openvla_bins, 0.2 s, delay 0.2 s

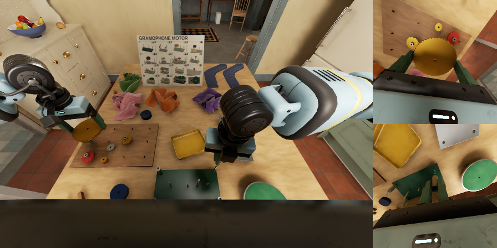R 106 105 387, 1 62 79, 99 12 -11, 14. L -359 14 450, 0 61 79, -98 14 -11, 100. Base. Head 0 52. Camera 532, 0 -62 -79

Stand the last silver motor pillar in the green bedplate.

129 133 133 128 127 129 22 128 128 128 128 128 128 217 128 128 128 128 128
